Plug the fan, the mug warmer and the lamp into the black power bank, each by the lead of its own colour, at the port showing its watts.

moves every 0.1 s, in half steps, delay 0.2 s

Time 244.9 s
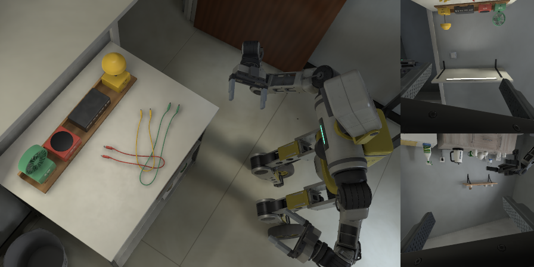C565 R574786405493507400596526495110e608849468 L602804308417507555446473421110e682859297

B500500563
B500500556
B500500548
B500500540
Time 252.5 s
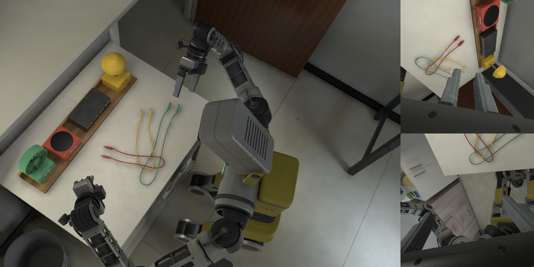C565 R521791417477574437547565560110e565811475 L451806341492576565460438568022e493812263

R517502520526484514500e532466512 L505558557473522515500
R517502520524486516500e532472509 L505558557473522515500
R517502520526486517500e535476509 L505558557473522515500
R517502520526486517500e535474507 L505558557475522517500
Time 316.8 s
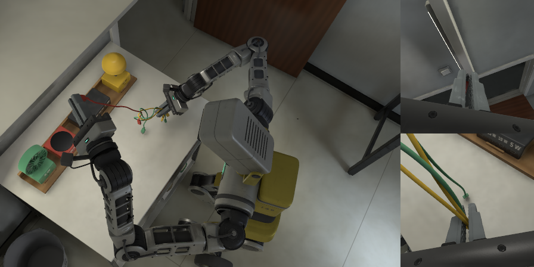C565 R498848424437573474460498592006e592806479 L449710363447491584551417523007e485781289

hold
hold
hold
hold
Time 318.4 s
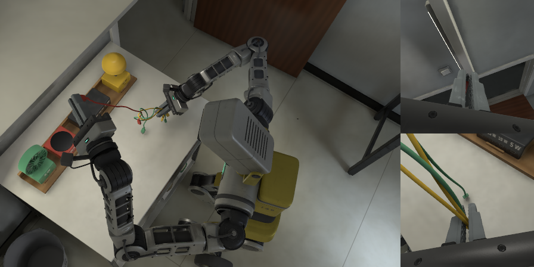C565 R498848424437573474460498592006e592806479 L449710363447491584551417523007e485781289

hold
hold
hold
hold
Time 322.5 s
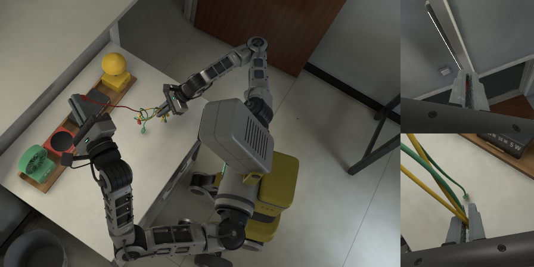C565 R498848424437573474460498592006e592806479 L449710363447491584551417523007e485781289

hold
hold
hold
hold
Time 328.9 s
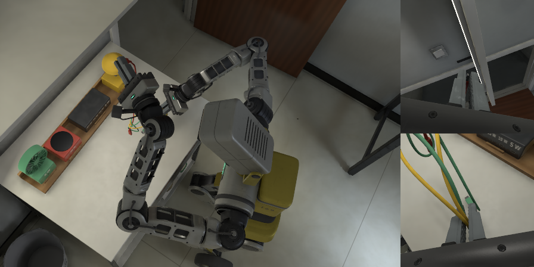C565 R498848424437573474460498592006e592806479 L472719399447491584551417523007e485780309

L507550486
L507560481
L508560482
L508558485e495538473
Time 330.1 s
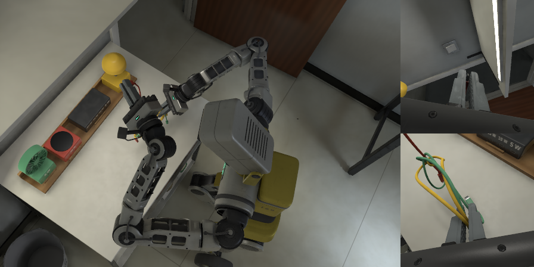C565 R498848424437573474460498592006e592806479 L475738393447491584551417523007e483795301

hold
hold
hold
hold
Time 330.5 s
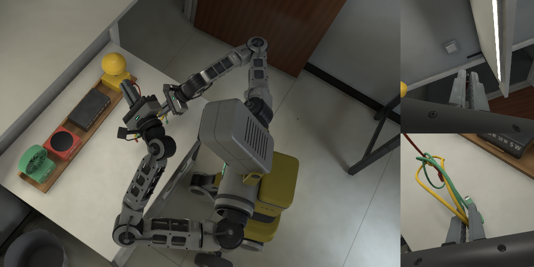C565 R498848424437573474460498592006e592806479 L475738393447491584551417523007e483795301

hold
hold
R499516493502496496500 L498504489
R498534486503492492500 L495508476
R495540483505492490500 L491510471
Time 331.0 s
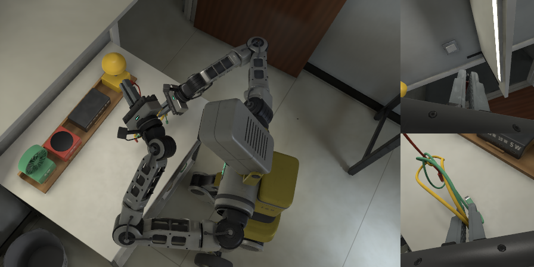C565 R498848424437574474460498591006e592806479 L475738393447491584551417523007e483795301

R497540484505492490500 L492510470
R498540483504492489500 L493510471
R498540483504492489500 L493508471
R498540483505492490500 L493510471
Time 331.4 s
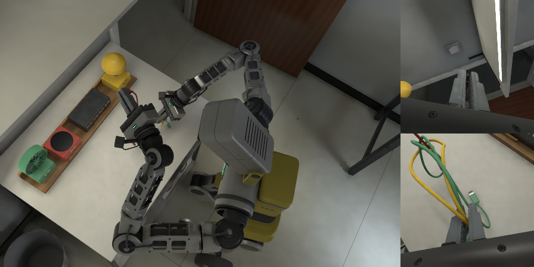C565 R498858419446579473453498588006e585813478 L473741386447491584551417523007e483799294

R497538484505494490500 L493510471
R498538483505494490500e468518491 L492508470
R498540483505492490500 L492510470
R497538484505492490500 L492508473
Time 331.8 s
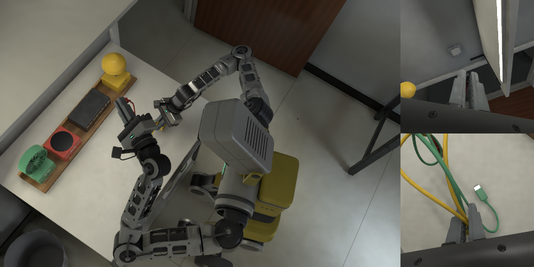C565 R497866416453584473448499586006e578818477 L471743379447491584551417523007e483802288

R497536484504494489529 L493508477
R498522491502496493500 L497506487
hold
hold
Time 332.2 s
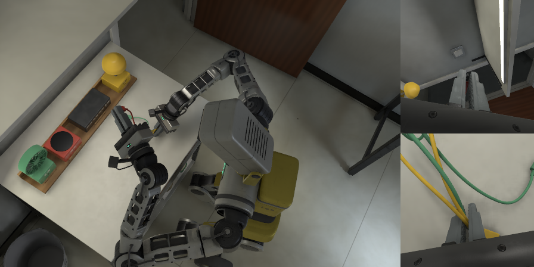C565 R497873413460588473444500583006e574822475 L470745374447491584551417523007e484804284

hold
hold
hold
hold
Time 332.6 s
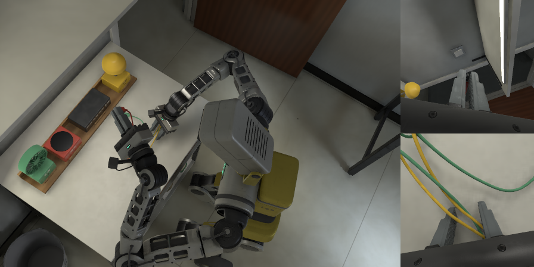C565 R496874413460588473444500583035e573822474 L470745374447491584551417523007e484804283

hold
hold
R502496499
R503482497
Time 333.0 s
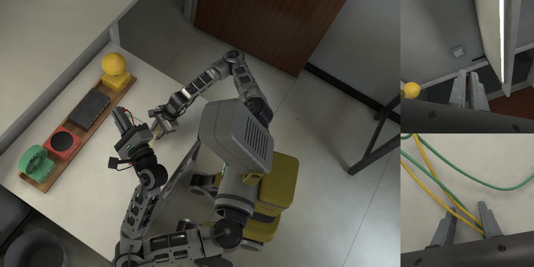C565 R496874413460588473444500583035e573822474 L470745374447491584551417523007e484804283

R506466498
R509460498
R509460498
R507460496
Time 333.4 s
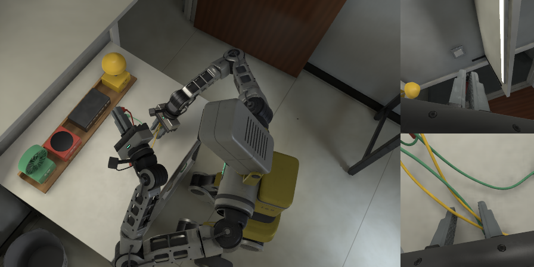C565 R497868412460588473444500583035e573821475 L470745374447491584551417523007e484804283

R506462498
R503478497
R502492499
hold
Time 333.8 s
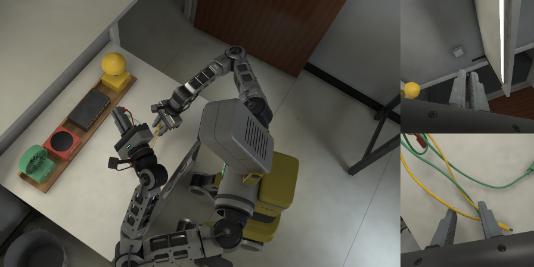C565 R499860412460588473444500583035e573817476 L470745374447491584551417523007e484804283

hold
hold
hold
hold
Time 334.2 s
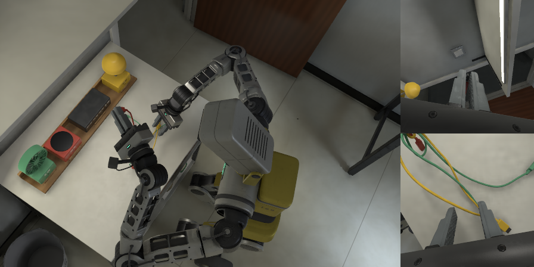C565 R499860412460588473444500583035e573817476 L470745374447491584551417523007e484804283

hold
hold
hold
hold
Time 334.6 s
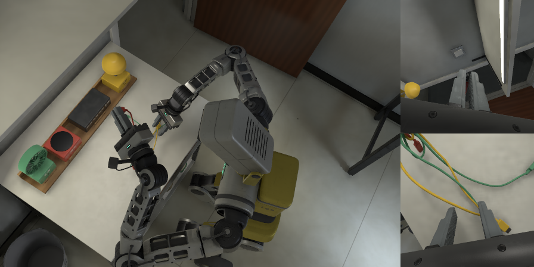C565 R499860412460588473444500583035e573817476 L470745374447491584551417523007e484804283

hold
hold
hold
hold
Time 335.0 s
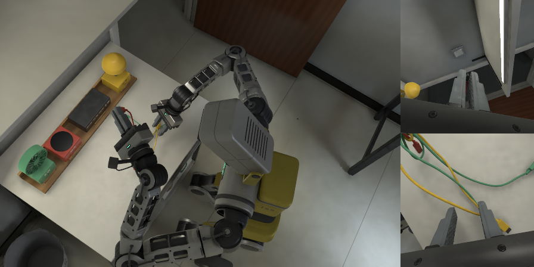C565 R499860412460588473444500583035e573817476 L470745374447491584551417523007e484804283

hold
hold
hold
hold
hold
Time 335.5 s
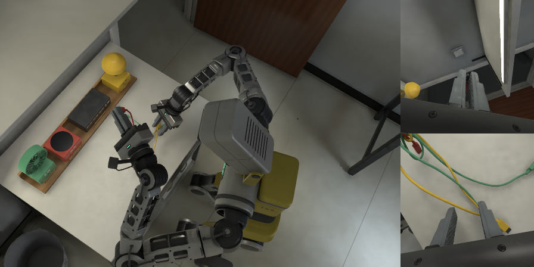C565 R499860412460588473444500583035e573817476 L470745374447491584551417523007e484804283

hold
hold
hold
hold
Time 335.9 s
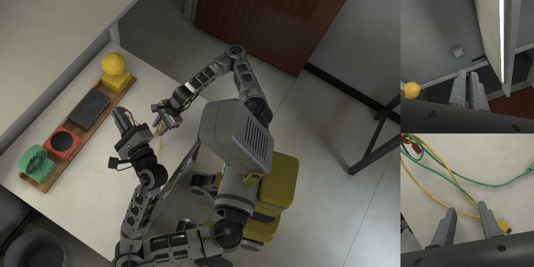C565 R499860412460588473444500583035e573817476 L470745374447491584551417523007e484804283

hold
hold
hold
hold
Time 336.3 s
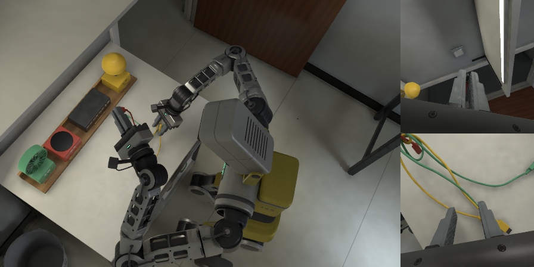C565 R499860412460588473444500583035e573817476 L470745374447491584551417523007e484804283

hold
hold
hold
hold
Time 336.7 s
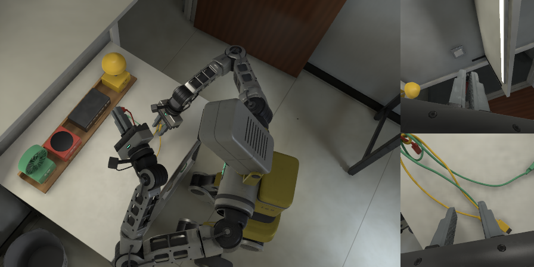C565 R499860412460588473444500583035e573817476 L470745374447491584551417523007e484804283

hold
hold
hold
hold
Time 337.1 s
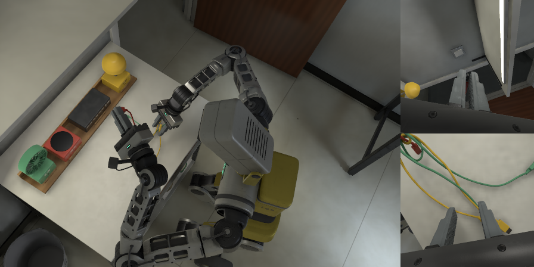C565 R499860412460588473444500583035e573817476 L470745374447491584551417523007e484804283

hold
R499502496
R500508479502496499500
R500514460505494496500
R499516450505494496500
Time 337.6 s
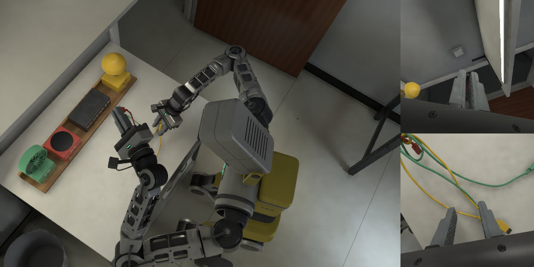C565 R499860411460588473444500583035e573818476 L470745374447491584551417523007e484804283

R499518448503494495500
R501518449503494495500
R502520451505494496500
R501522459503494497500
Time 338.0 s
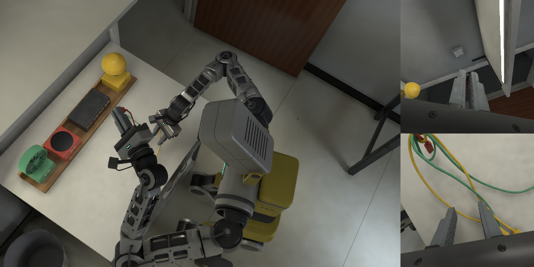C565 R499864401465590474440500580035e564823472 L470745374447491584551417524007e484804283

R500524473502496496500
R499528487
R500530494
R502530499
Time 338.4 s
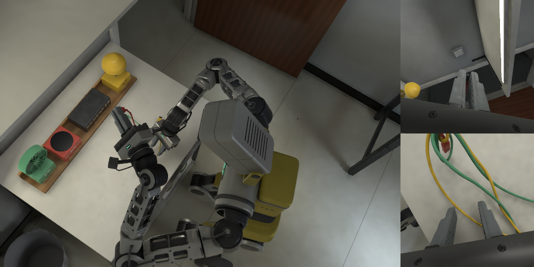C565 R499869392469591475437500578035e556829466 L470745374447491584551417523007e484804283

R500528500
R498518501
hold
hold
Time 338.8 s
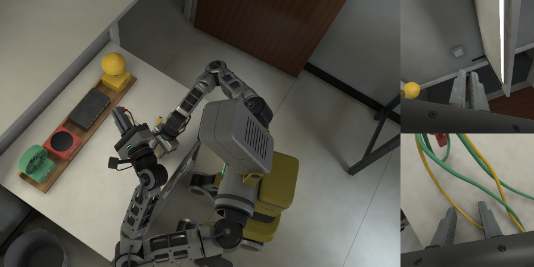C565 R499875392469591474437500578035e557830465 L470745374447491584551417523007e484804283

R501500502500500500497
hold
hold
R500500500500500500497
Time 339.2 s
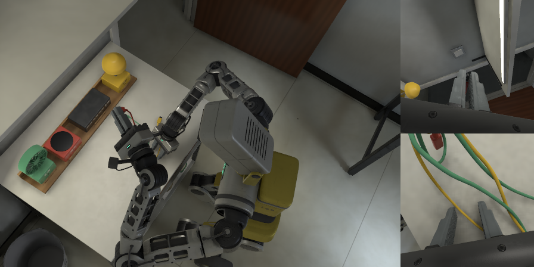C565 R499876392469591474437500578032e557831466 L470745374447491584551417523007e484804283

hold
R500500500500500500497
hold
R500500500500500500497
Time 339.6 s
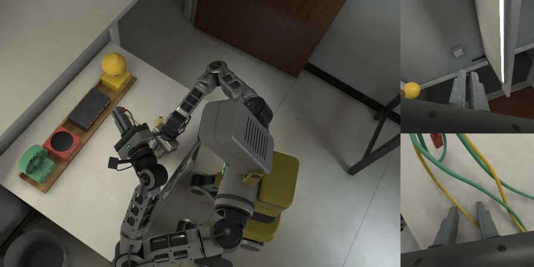C565 R499876392469591474437500578029e557831465 L470745374447491584551417523007e484804283

hold
R500500500501500502497
hold
R499500498500500500497
